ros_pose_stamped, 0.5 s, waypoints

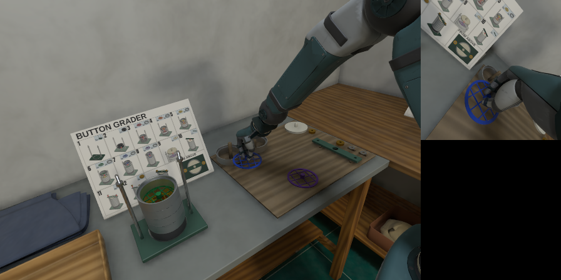R 588 -163 102, 0 0 -100, 95 -32 0, 7, tips 15 35 124, 22 58 125, 4 57 125. Base. Camera 177 376 586, 63 -58 -51, -72 -68 -11
pose: {position: {x: 0.5877, y: -0.1633, z: 0.1020}, orientation: {x: 0.812, y: 0.584, z: 0.000, w: 0.001}}
gripper: {position: 0.0068}
thumb: {thumb_x: 0.0154, thumb_y: 0.0353, thumb_z: 0.1239}
index: {index_x: 0.0215, index_y: 0.0576, index_z: 0.1249}
middle: {middle_x: 0.0036, middle_y: 0.0566, middle_z: 0.1252}
base: {forward: 0.0000, left: 0.0000, turn_left: 0.000}

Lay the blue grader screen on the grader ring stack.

pose: {position: {x: 0.6679, y: -0.0485, z: 0.2316}, orientation: {x: 0.743, y: 0.669, z: -0.002, w: 0.001}}
gripper: {position: 0.0000}
thumb: {thumb_x: 0.0155, thumb_y: 0.0438, thumb_z: 0.1212}
index: {index_x: 0.0211, index_y: 0.0528, index_z: 0.1232}
middle: {middle_x: 0.0039, middle_y: 0.0529, middle_z: 0.1236}
